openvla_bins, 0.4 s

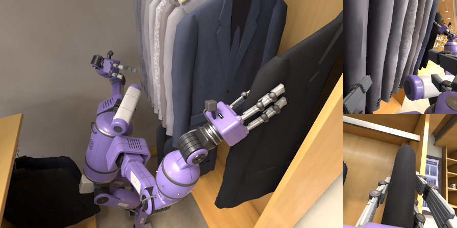R 252 -55 531, 79 -60 -13, 35 62 -70, 44. L -244 -250 1221, 89 32 -32, -41 24 -88, 128. Camera 2100, -4 -75 -66

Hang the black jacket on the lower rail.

120 162 193 128 128 128 70 128 128 128 128 128 128 255
